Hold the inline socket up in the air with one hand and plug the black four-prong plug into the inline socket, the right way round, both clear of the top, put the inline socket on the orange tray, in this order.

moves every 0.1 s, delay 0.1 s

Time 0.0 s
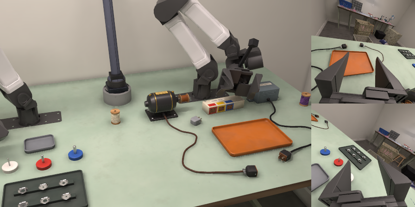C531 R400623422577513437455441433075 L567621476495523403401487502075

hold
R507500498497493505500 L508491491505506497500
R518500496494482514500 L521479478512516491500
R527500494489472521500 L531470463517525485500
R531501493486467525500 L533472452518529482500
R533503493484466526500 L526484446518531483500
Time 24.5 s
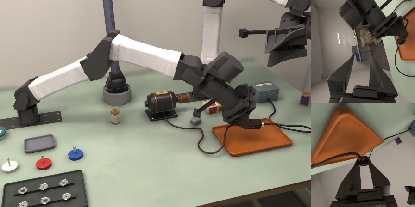C531 R567640463581559505514473595024 L578594471467528410532593517045

R484490501481493508500
R488488500486494505500
R494486501491496502500
hold
hold
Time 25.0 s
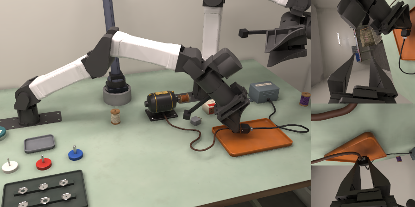C531 R561643463571570498507496600024 L578594471467528410532593517045

hold
hold
R502482501
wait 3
R505490502
R508498502
R511506502
R513513502499500497500
R512521503499500498500
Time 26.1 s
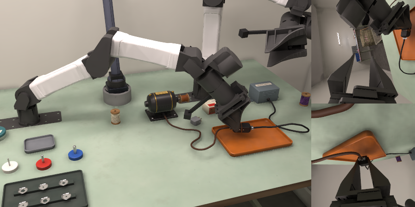C531 R562643463573569497507497600024 L578594471467528410532593517045

R510525503499500499500
R509523503
R508517502
R505514502500501499500
hold
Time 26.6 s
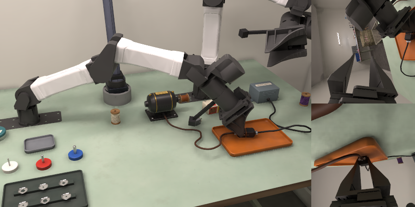C531 R566648463575566496507498600024 L578594471467528410532593517045

hold
R496516503500500504500
hold
hold
R500500500500500500500
hold
hold
hold
R500500500500500500500
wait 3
R500500501500500500518
hold
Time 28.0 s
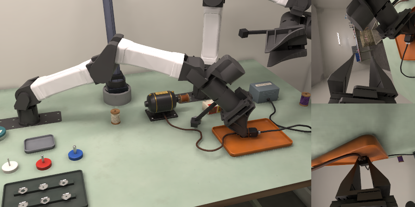C531 R568647463577564496507498600031 L578594471467528410532593517045

R500500500
hold
hold
hold
hold
R497496502500500503500
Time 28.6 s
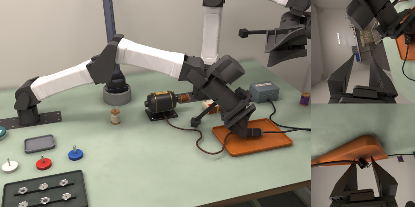C531 R568647463577564496507498600042 L578594471467528410532593517045

R491490503500500504500
R488478503
R486469503500500502500
R482459503
R480452504
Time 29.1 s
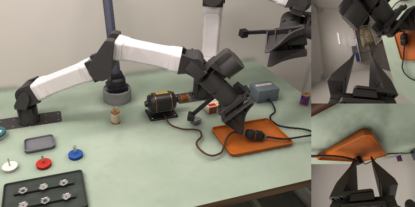C531 R564642463574567496507498600042 L578594471467528410532593517045

R480453504
R481459503
R485471503
R490484503
hold
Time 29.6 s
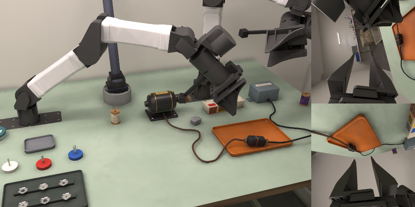C531 R557627464574567496507498600042 L578594471467528410532593517045

hold
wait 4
R491494503 L500506497510501505505
R486493504 L500513493520503512500
R483492505 L501520489527503516500
R484490505 L502523486531502516500
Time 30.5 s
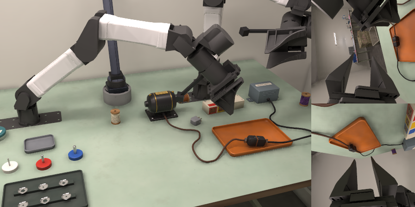C531 R555628464573568496507498600042 L577596470464534413526593526050

R485490505 L502525484533500515500
R485490505 L503525483534499514500
R485491505 L503527482534497511500
R484492504 L504528482534496509500
R484493504 L504531481535495506500
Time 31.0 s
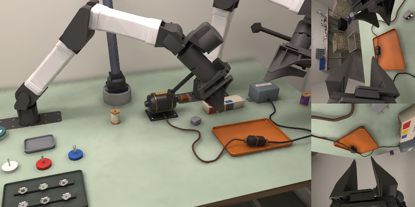C531 R548627466573568496507498600042 L577606464452560436506575566050

R483494504 L504533479535494504500
R484495504 L503535478535492501500
R484495504 L503537478534492499500
R486495504 L503537480531492497500
R488495504 L504536482527493496500
